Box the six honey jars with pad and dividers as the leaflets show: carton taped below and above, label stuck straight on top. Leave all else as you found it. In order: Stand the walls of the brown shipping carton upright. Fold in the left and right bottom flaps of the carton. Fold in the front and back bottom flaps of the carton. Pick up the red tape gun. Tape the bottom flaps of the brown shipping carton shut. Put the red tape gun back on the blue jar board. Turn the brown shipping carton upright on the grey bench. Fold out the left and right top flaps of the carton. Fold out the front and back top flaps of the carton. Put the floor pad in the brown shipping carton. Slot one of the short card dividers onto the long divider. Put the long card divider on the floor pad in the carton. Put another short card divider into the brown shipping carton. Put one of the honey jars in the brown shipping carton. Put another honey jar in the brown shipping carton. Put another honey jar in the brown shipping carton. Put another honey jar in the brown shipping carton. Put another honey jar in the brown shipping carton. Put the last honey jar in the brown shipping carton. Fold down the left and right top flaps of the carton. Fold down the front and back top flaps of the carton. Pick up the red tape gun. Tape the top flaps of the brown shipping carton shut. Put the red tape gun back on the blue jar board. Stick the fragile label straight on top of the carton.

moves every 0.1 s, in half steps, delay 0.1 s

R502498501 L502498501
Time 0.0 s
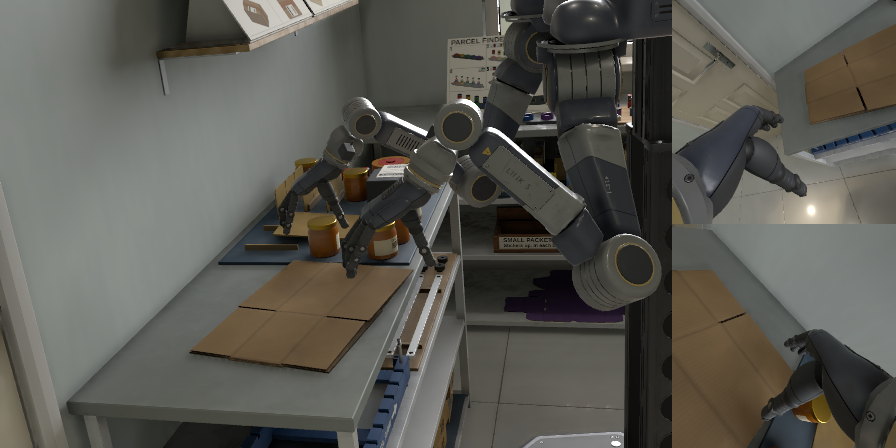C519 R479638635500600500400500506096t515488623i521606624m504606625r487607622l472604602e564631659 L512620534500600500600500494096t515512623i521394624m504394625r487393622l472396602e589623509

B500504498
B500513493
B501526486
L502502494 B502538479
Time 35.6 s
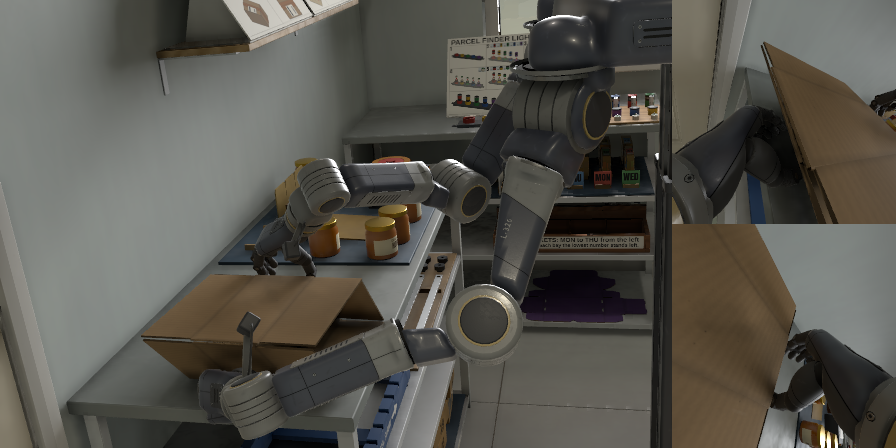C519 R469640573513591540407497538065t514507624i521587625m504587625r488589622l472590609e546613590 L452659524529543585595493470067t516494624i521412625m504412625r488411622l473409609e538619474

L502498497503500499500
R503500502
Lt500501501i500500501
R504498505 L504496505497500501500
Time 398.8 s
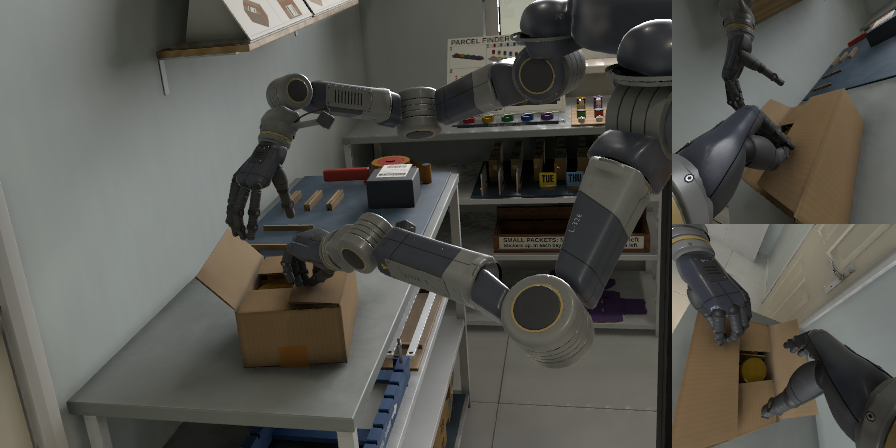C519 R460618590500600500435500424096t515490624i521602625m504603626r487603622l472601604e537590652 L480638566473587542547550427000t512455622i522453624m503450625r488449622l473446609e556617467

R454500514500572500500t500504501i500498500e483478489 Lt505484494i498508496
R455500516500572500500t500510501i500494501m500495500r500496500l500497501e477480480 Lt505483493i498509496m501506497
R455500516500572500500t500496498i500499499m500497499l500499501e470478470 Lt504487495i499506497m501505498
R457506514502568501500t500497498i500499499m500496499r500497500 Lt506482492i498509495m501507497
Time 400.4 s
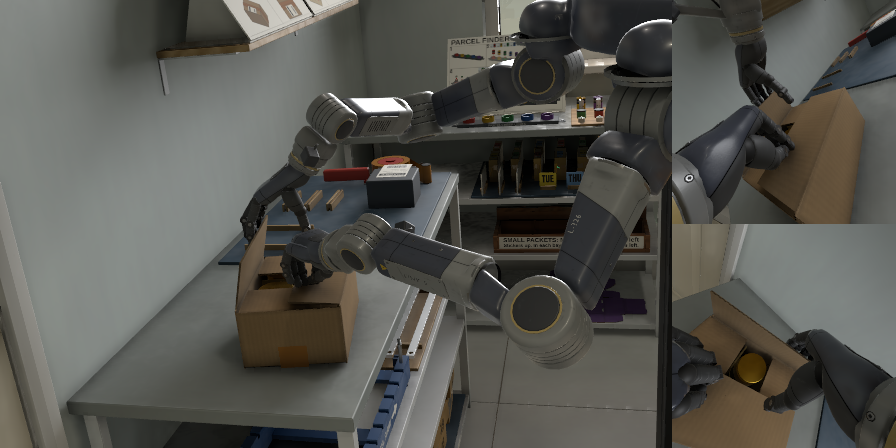C519 R466627589499600500401499511084t515498625i521597625m504598626r487597622l472596607e536592651 L480638566473587542547550427000t512452621i522453625m503448626r488449622l472448609e556617467

R535518495i501497501m500497500e512508508 Lm500501500
R532524495i500496500m500496499 Lt500503501i502496502
R529528496
R527532496i500495501 Lt500504501
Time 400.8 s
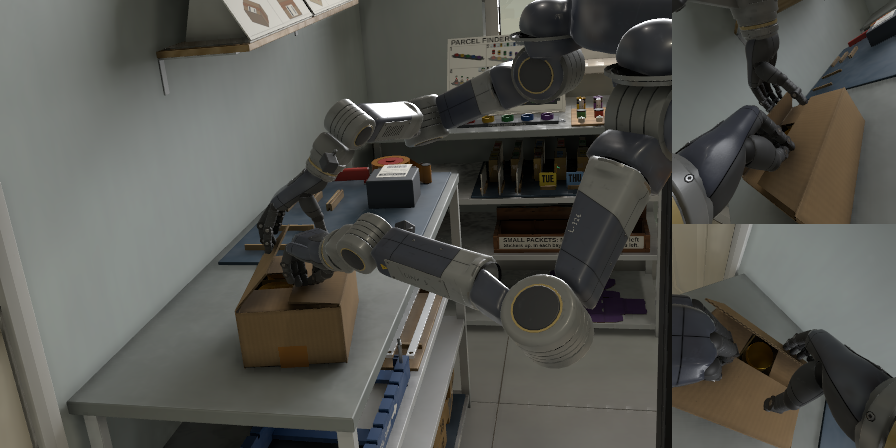C519 R473630588499600500401499511086t515498625i521598625m504599625r487597622l473593608e539595653 L480638566473587542547550427000t512453621i523454624m503449626r488449622l472448609e556617467

R522538496i500494501m501494500 Li502496502
R517536497
R511524498i500494501m501492501
R504506501 L505498496t499502500i500499500
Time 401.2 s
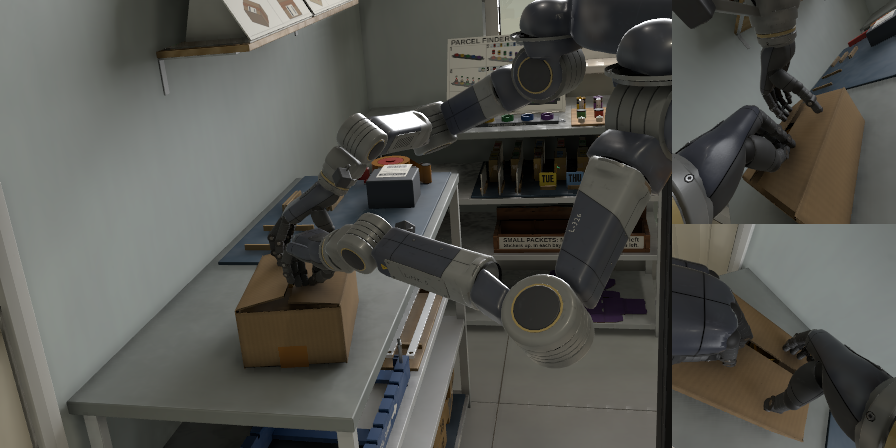C519 R477637588499600500401499511084t515498625i521596625m504599624r487596622l473593608e542599653 L480638566473587542547550427000t513455621i524450626m503449626r488449622l472448609e556617467

R497480508m500493501 L513476487
R490456515i500499500m500494501e488470507 L520454477e503486475
R486446520e487464508 L522444474e503482471
R486444520i500501500e488468507 L522444474e503482475
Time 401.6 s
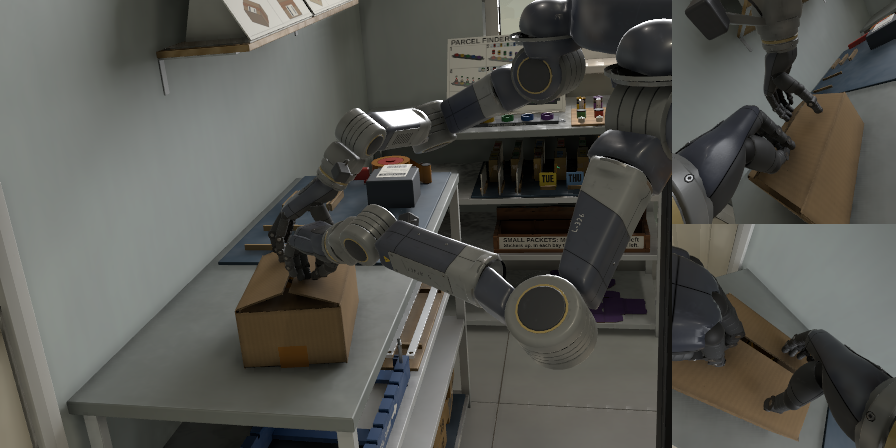C519 R476633589499600500401499510080t515498625i521592626m505593625r487596622l473593608e542597654 L482633563473587542547550427000t512456621i523453625m503448626r488449622l472448609e556616464

R486442520i500502500m499499500e489470505 L521444476i500497501e504482476
R486442520i500503500m499501500e489468505 L521442476e503480478
R486442520m500504500 L521442476e501480477
R489448517m500504500 L520448477m501502499e500480478
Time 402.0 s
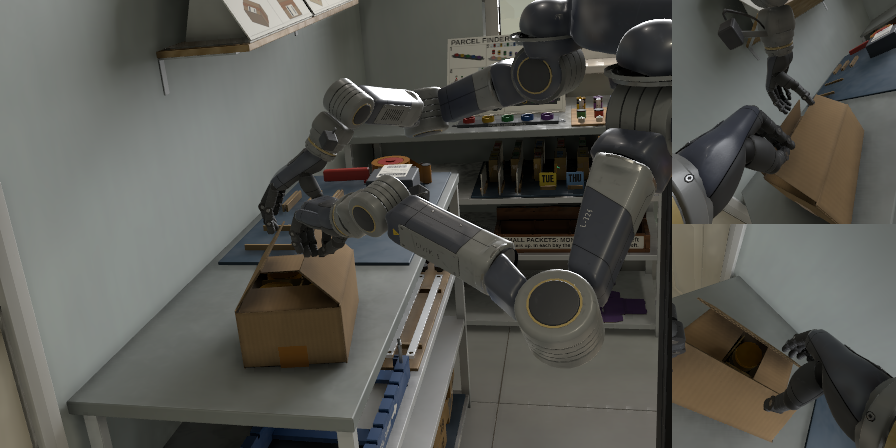C519 R473620594500600500401500511080t515498625i521595626m504591626r487596622l473593608e540590656 L486620558473587542547550427000t512456621i523452625m503449626r488449622l472448609e557612459

R494468508m500503500 L513468487
Lt500500501i500499501
hold
hold
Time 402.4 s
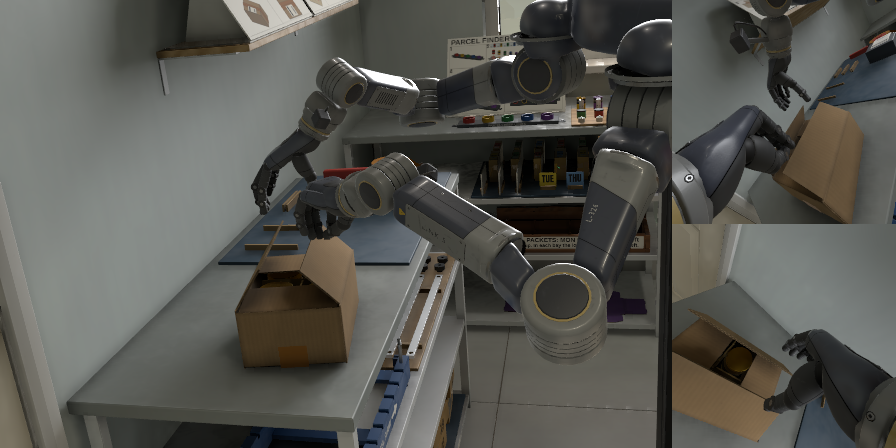C519 R471613596500600500401500511083t515498625i521596626m504595626r487596622l473594607e539586657 L489613555473587542547550427000t512456621i523451625m504449626r488449622l472448609e558609456

hold
Li500501500
R501498498 L504500498
hold
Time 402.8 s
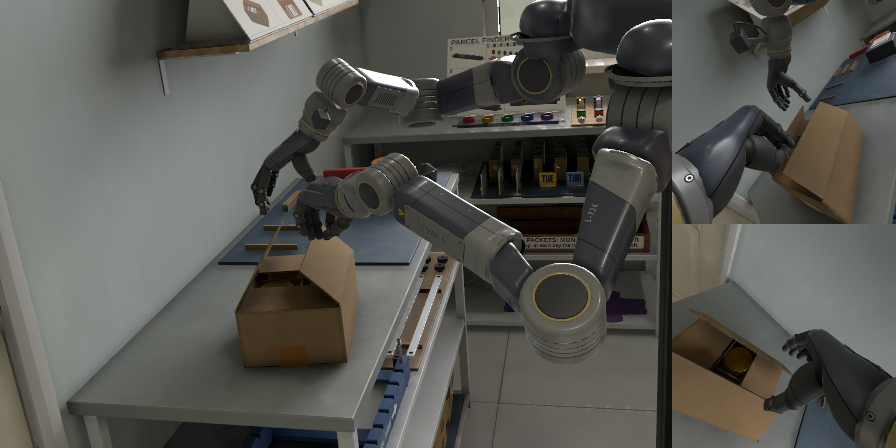C519 R471613596500600500401500511083t515498625i521596626m504596626r487596622l473594607e539586657 L489613555473587542547550427000t512456622i523450626m504449626r488449622l472448609e558609456

R502498497 L501500498
Li499501500
Lt500499500
hold
Li500501500 B500498500
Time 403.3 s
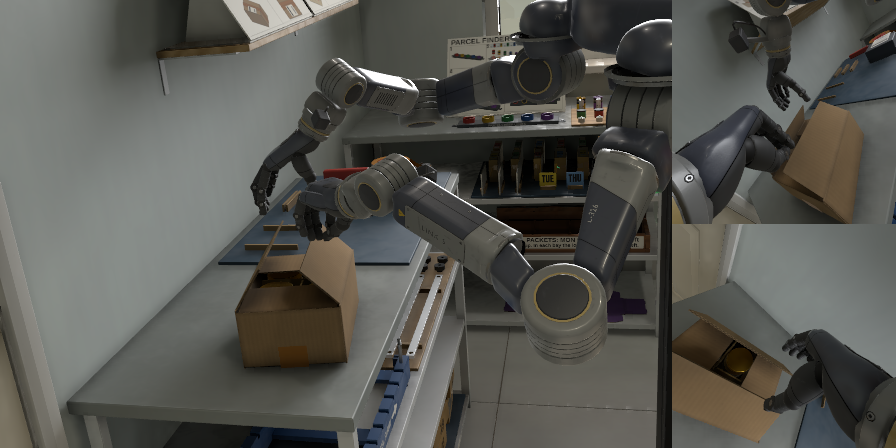C519 R471613595500600500401500511083t515498625i521596626m504596626r487596622l473594607e538586656 L489613555473587542547550427000t512456622i523451625m504449626r488449622l472448609e558609456

B499494499
R502500501 B498489499
Li499502500 B497483498
B496477497
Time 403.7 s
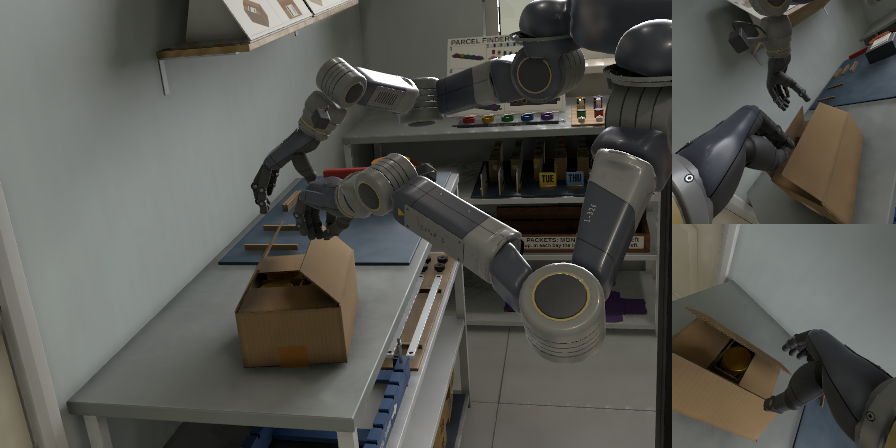C519 R471613598500600500401500511083t515498625i521596626m504596626r487596622l473594607e539586659 L489613557473587542547550427000t512456622i523451625m504449626r488449622l472448609e558609459

B495471497
B494466496
B493462496
B492458495
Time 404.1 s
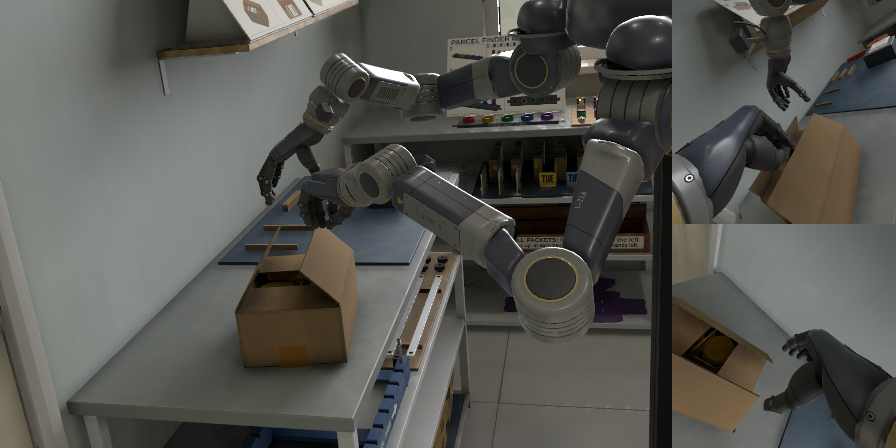C519 R473613612500600500401500512083t515498625i521596626m504596626r487596622l473594607e541586672 L490613571474587542546550426000t512456622i522451625m504449626r488449622l472448609e558609472

B491453495
B490448494
B490444494
B490441493
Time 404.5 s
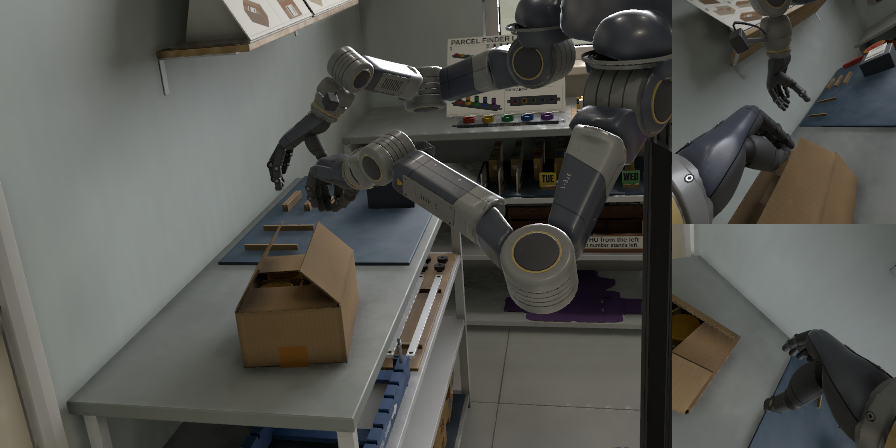C519 R476613635500600500401500513083t515498625i521596626m504596626r487596622l473594607e545586694 L493613593475587543545550426000t512456622i522451625m504449626r488449622l472448609e559609494

B489439493
B488436492
B488434492
B487432492
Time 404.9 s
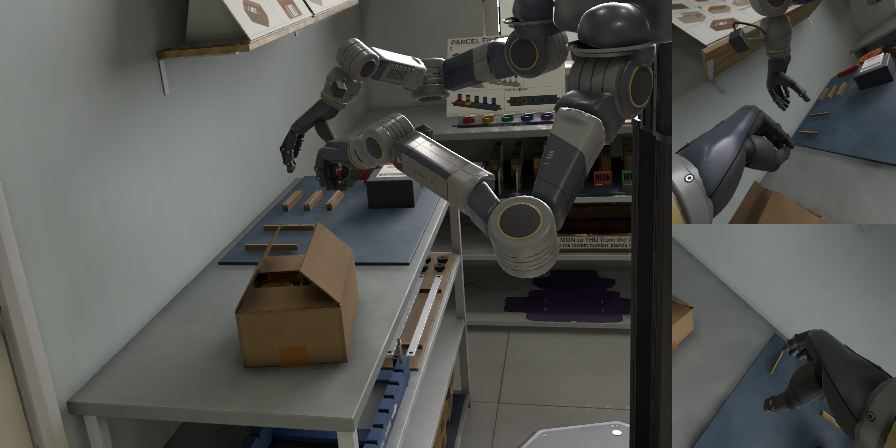C519 R481614666500600500401500516083t515498625i521596626m504596626r487596622l473594607e551586723 L496613624476587543543550425000t512456622i522451625m504449626r488449622l472448609e560609522

B487431492
B487430492
B487430492
B487431492
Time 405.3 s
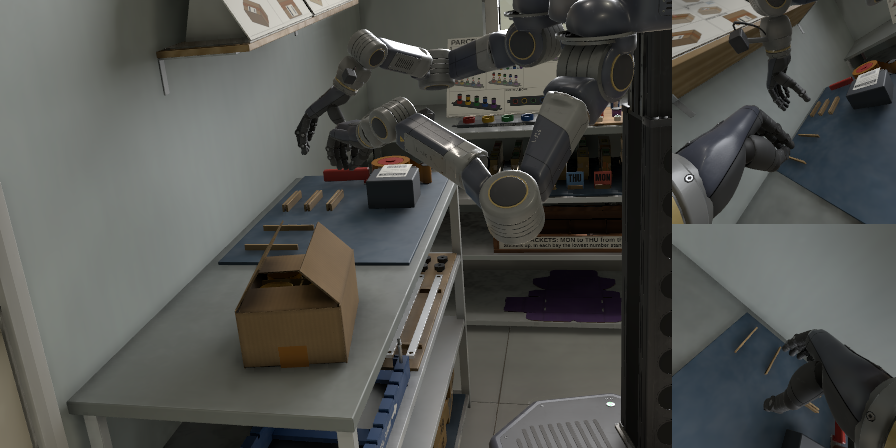C519 R487613700500600500402500518083t515498625i521596626m504596626r487596622l473594607e559586756 L501613658477587544541550424000t512456622i522451625m504449626r488449622l472448609e563609555

B488431492
B488432492
B488434493
Lt500500499 B488436493
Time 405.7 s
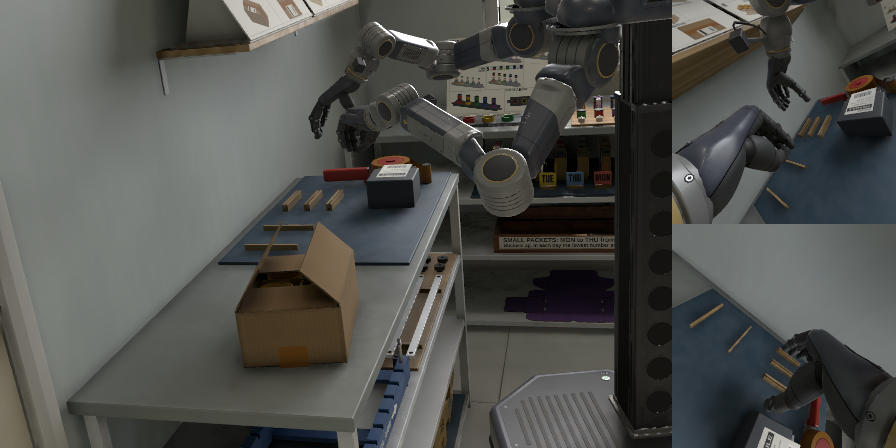C519 R494613735500600500402500520083t515498625i521596626m504596626r487596622l473594607e567586788 L507613692478587544539550423000t512456622i522451625m504449626r488449622l472448609e566609587

B488438493
B489441493
B490444494
B491448494
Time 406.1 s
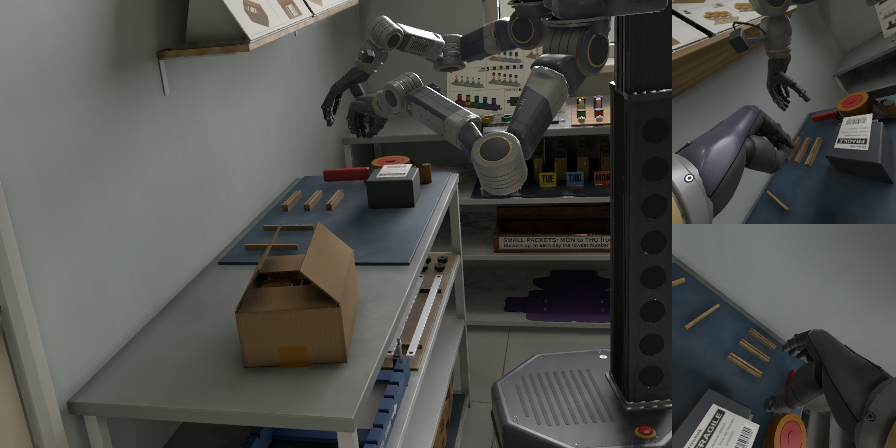C519 R501613766500600500403500523083t515498625i521596626m504596626r487596622l473594607e575586817 L513613723479587545537550422000t512457621i522451625m504449626r488449622l472448609e570609616

Lt500499500 B491452494
B492456495
B493461496
B494466496
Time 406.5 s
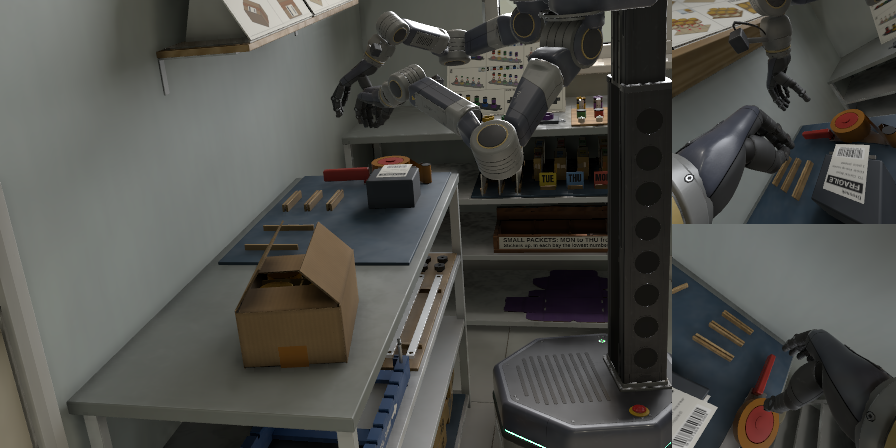C519 R507614790500600500403500524083t515498625i521596626m504596626r487596622l473594607e582586840 L518613747479587545536550421000t512457621i522451625m504449626r488449622l472448609e573609639

B495471496
B496476497
B497482498
B498488499
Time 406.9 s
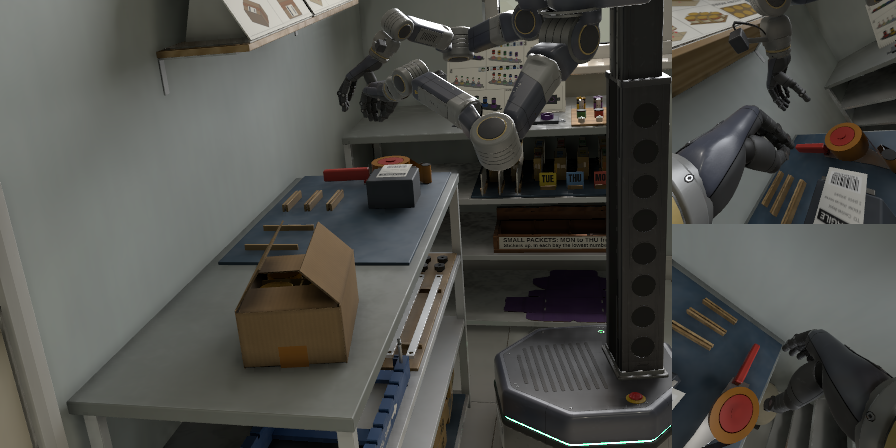C519 R511614804500600500403500525083t515498625i521596626m504596626r487596622l473594607e586586854 L522613761480587545535550421000t512457621i522451625m504449626r488449622l472448609e575609653

Lt500499500 B499494500
hold
hold
hold
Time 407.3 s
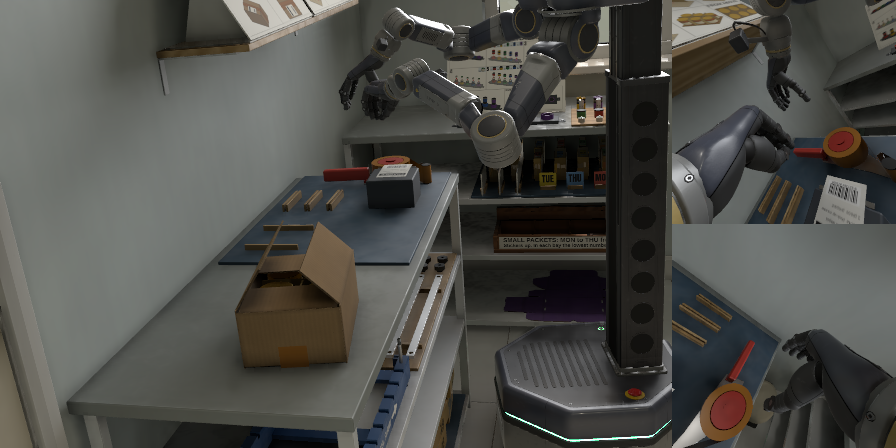C519 R511614808500600500403500525083t515498625i521596626m504596626r487596622l473594607e587586857 L523613765480587545535550421000t512457621i522451625m504449626r488449622l472448609e576609657

hold
hold
R501514496500478500500i500501500r500498500l499502500 L501500467495488494500
R497530491500454500500t500508501i500497501m500498500r500495500l499500500 L500500432491474489500
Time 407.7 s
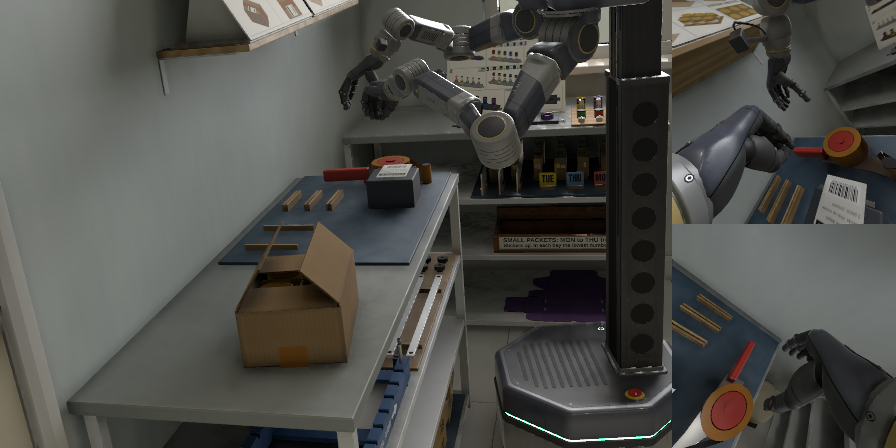C519 R511613807500600500403500525083t515498625i521596626m504596626r487596622l473594607e587586857 L522613764480587545535550421000t512456622i522451625m504449626r488449622l472448609e576609657

R496534488500448500500t500502500i500498500m500497500r500498500 L499500420489470488500
R496532488499448502500t500502499i500497499m500495499r500496500l500497501e522518507 L499502420489470488500
R495534489499446502500t500500499i500499499m500495500r500496500l500497501 L498502421489470485500
R494536491500446500500t500503500i500497500m500495500r500496500l500496502 L500502422489472485500e520484468
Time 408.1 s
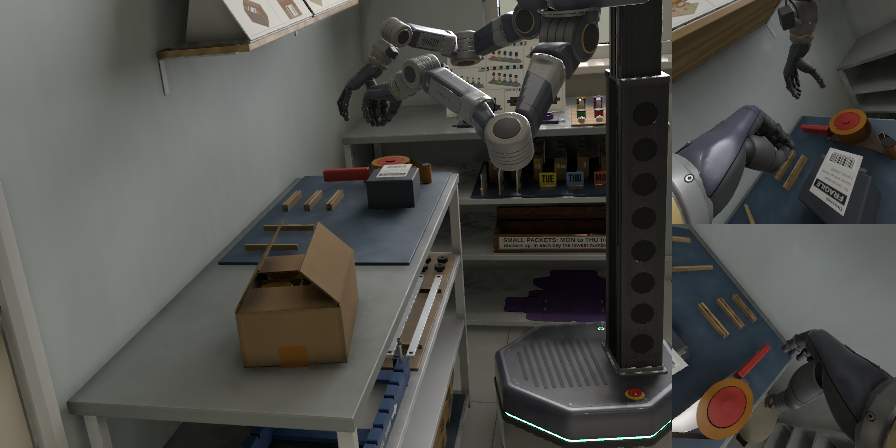C519 R510621805500600500401500488076t515502625i521593626m504592625r487592622l472593608e592591859 L522614748480592534556540427000t512456622i522451625m504449626r488449622l472448609e583609649

R495536489500448500500t500505500i500495500m500496500r500496500 L498502421487472487500e519480469
R496534488499448502500m500495500r500496500l500496501 L498502421487470487500e518482474
R496534488499448502500t500504500i500496500r500496500 L497500423489470488500e516482477
R495534489502446501500t500504500i500495500m500495500r500495500l500496500 L497502423489472488500e516482477
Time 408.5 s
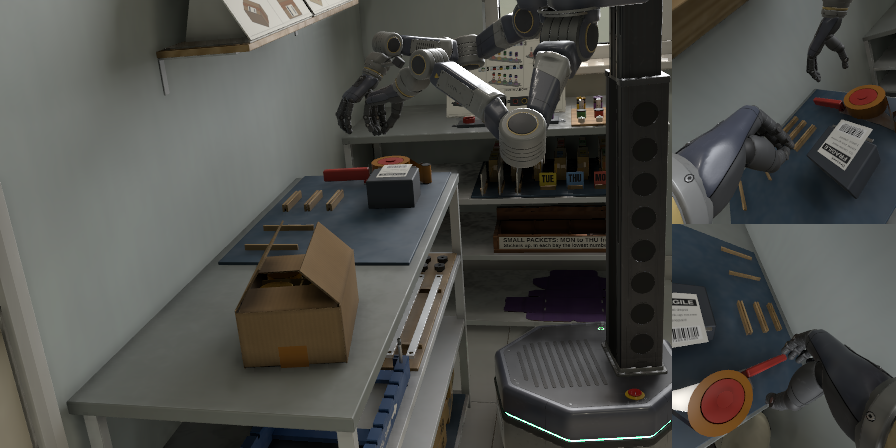C519 R509629803500600500413500450066t515506624i521588625m504586625r487587622l472588609e594595859 L521615730483596522575527439000t512456622i522451625m504449626r488449622l472448609e588606643

R495532489502446501500t500504500 L498502421487472487500
R495534489499448502500t500504500i500496500m500495500r500495500l500496500 L498502421487470487500
R497534491499448502500t500504500i500495500 L497502423489470485500
R497534491500446500500t500504500i500495500m500496500r500496500l500496500 L497502423489472485500e506472480
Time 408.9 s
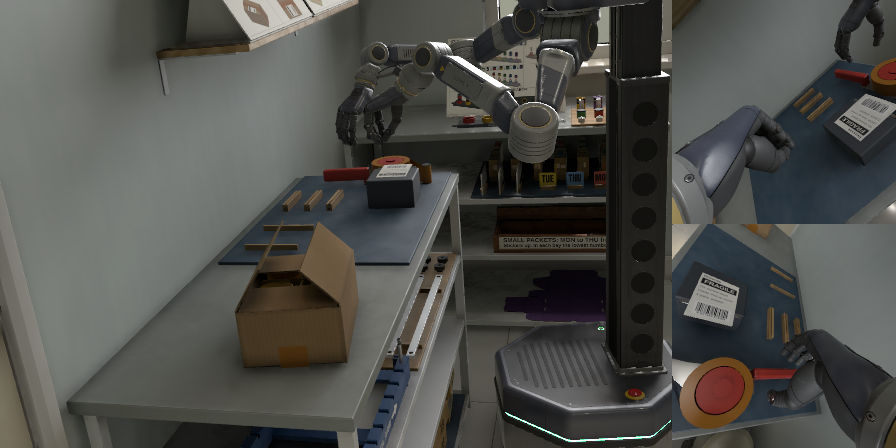C519 R507637800500600500440500420057t515511624i521583626m504581625r487581622l472583610e590597855 L520616712489599511589514456000t512456622i522451625m504449626r488449622l472448609e591603638

R495534489500446500500t500504500i500495500m500497500 L498502421487472487500
R495532489502450501500t500501500i500499500m500499500 L499502427489472488500
R499518494502470501500t500510499i500495499m500497499l500499500 L499500456493482493500
R501504498t500502500i500499500m500499500
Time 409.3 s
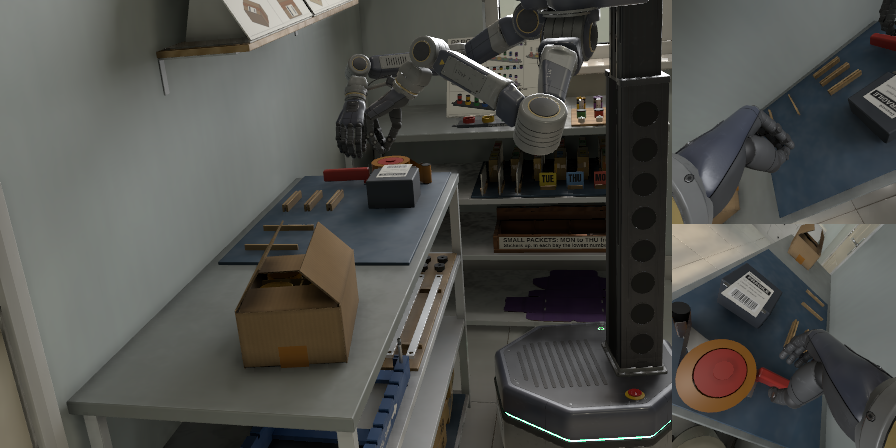C519 R506645798500600500477500403048t515515624i521578626m504577625r487578622l472580610e582598847 L520616695499600501597501476000t512456622i522451625m504449626r488449622l472448609e594598634

Rt500507499i500495500m500498500
R503498502499500502500t500497500i500501500m500501500 L503498502
Rm500501500
hold
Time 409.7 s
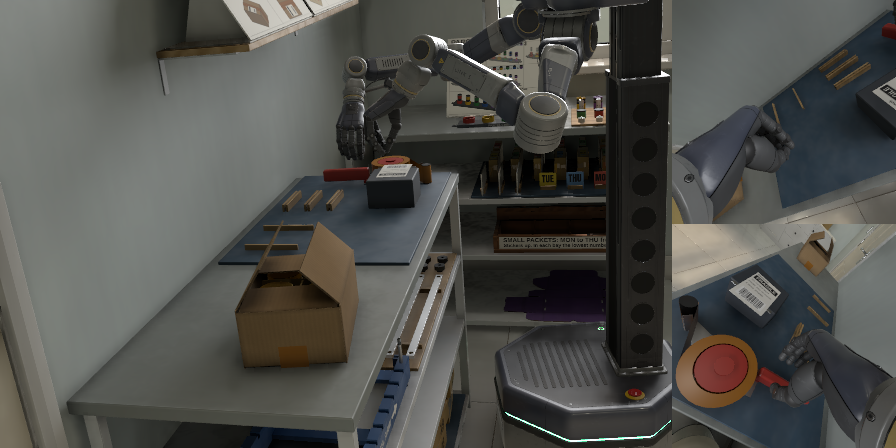C519 R506645798500600500481500402039t515521624i521574625m504575625r487578622l472579610e581598846 L520616693500600500598500478000t512456622i522451625m504449626r488449622l472448609e594597634

R501502498
R500524500501500498500
R500544500e495508489
R502548501
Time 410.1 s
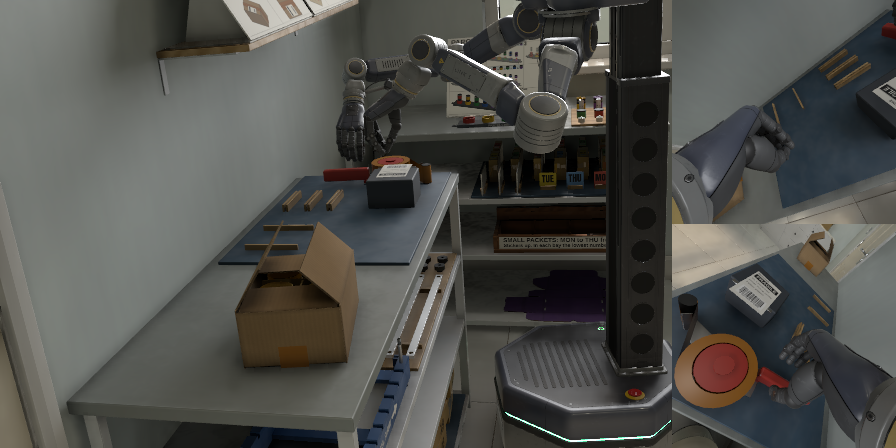C519 R506647798500600500481500402044t515517624i521576625m504576625r487578622l472579610e581598845 L520616693500600500598500478000t512456622i522451625m504449626r488449622l472448609e594597634

R502542501
R502538501502500501500
R503534499
R503520499
